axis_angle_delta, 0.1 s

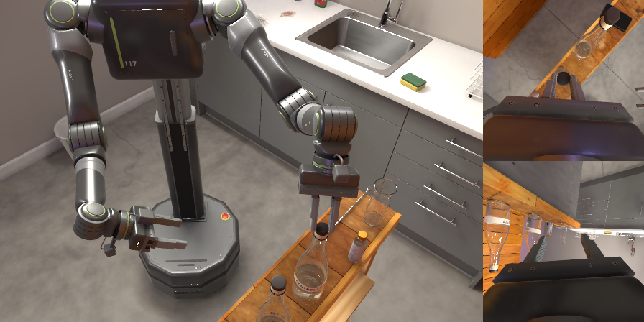R 614 89 113, -13 88 -46, -95 -25 -20, 70. L 715 405 274, 43 -5 -90, -13 -99 0, 25. Camera 1190 222 937, -71 3 -71, 3 100 0

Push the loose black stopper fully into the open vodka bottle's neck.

right position: 0.2 0.0 -0.1; rotation: -0.54 0.82 -0.20 0.1
left position: 0.1 0.0 -1.2; rotation: -0.14 0.99 -0.01 1.5; gripper: 0.0
